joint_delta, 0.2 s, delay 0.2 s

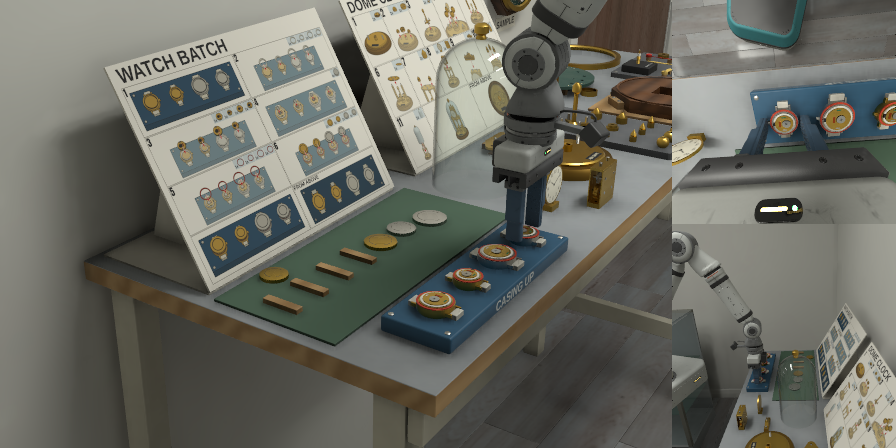R joints -26 27 125 0 28 10, 435 186 45, -1 0 -100, -29 96 0, 47. Torso joints 530. Camera -326 1073 565, 73 -55 -41, -61 -80 -1

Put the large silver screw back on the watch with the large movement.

R503489485499526468509
